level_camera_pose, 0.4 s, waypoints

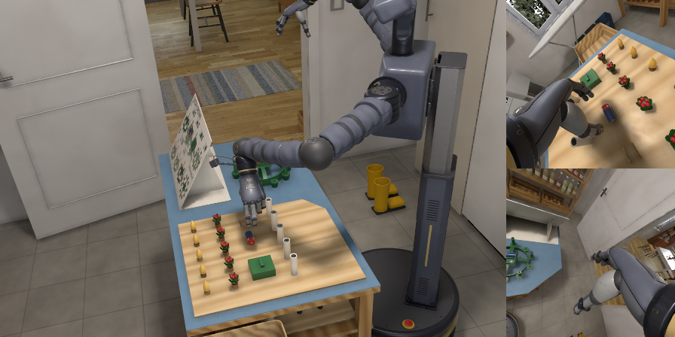R 104 680 2012, 0 100 0, -93 0 36, 96, tips 15 -12 123, 21 106 124, 4 106 125, -13 107 122, -28 104 102. L -94 1054 1363, 0 100 0, -17 0 99, 60, tips 15 -9 125, 24 -84 125, 6 -84 125, -10 -40 66, -22 -39 59. Base. Camera 1161, -4 54 84, 100 8 0
R526670753500600500407500536096t500500500i500500500m500500500r500500500l500500500 L476764591500600500483500599060t500500500i500500500m500500500r500500500l500500500 B500500500

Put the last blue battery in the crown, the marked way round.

L475780589499600499479501598060t500499500i500501500m500501500
